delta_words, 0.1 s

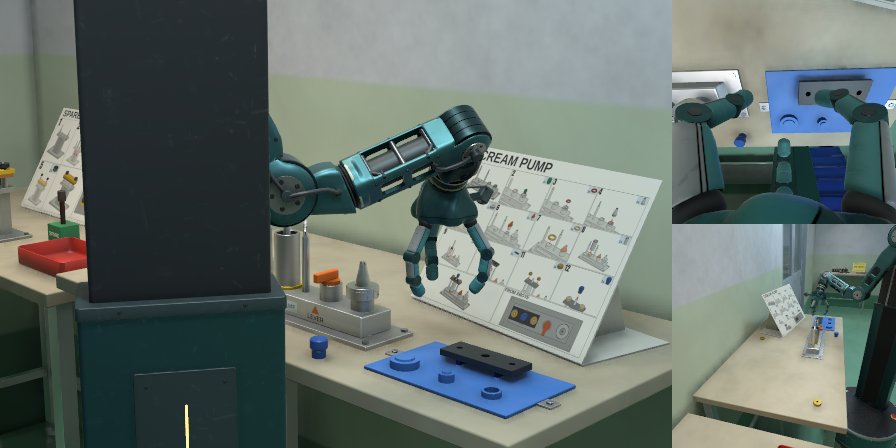R 160 431 1539, -1 100 1, 21 1 -98, 81, tips 0 -49 152, 42 24 152, -43 25 152. Base. Camera 1397, 0 22 98, 100 0 0

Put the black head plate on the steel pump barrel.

R right 33 down 18 near 33 ccw 1 open 1t500500500i500500500m500500500
